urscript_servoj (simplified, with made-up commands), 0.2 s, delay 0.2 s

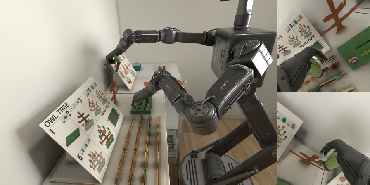R joints 95 7 -86 52 -117 66 -134, 691 -11 258, 7 1 -100, 99 8 7, 25, tips 15 27 124, 23 67 126, 6 67 125, -10 40 66, -21 39 60. L joints 53 44 -64 117 30 -83 67, 494 160 95, 4 -3 -100, -100 -6 -4, 21, tips 15 -29 124, 24 -65 125, 7 -64 125, -10 -40 66, -21 -39 59. Torso joints 444. Base. Camera 339 877 554, 20 -87 -44, -98 -19 -7
right: servoj([1.6609, 0.1145, -1.4967, 0.9161, -2.0382, 1.1554, -2.3411])
right: rq_move(189)
right: set_thumb([0.015, 0.027, 0.124])
right: set_index([0.023, 0.067, 0.126])
right: set_middle([0.006, 0.067, 0.125])
right: set_ring([-0.010, 0.040, 0.066])
right: set_little([-0.021, 0.039, 0.060])
left: servoj([0.9167, 0.7690, -1.1089, 2.0452, 0.5231, -1.4525, 1.1775])
left: rq_move(200)
left: set_thumb([0.015, -0.029, 0.124])
left: set_index([0.024, -0.065, 0.125])
left: set_middle([0.007, -0.064, 0.125])
left: set_ring([-0.010, -0.040, 0.066])
left: set_little([-0.021, -0.039, 0.059])
set_torso([0.444])
set_base([0.000, 0.000, 0.0000])

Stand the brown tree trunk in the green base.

right: servoj([1.6289, 0.0395, -1.5144, 0.8004, -2.0587, 1.0920, -2.3609])
right: rq_move(186)
right: set_thumb([0.015, 0.026, 0.124])
right: set_index([0.023, 0.067, 0.125])
right: set_middle([0.006, 0.068, 0.126])
right: set_little([-0.021, 0.040, 0.060])
left: servoj([0.8376, 0.9158, -1.0595, 2.0286, 0.5578, -1.2687, 1.1302])
left: set_thumb([0.015, -0.028, 0.124])
left: set_middle([0.006, -0.064, 0.125])
left: set_ring([-0.010, -0.040, 0.065])
left: set_little([-0.022, -0.039, 0.059])
set_base([0.000, 0.000, -0.0001])
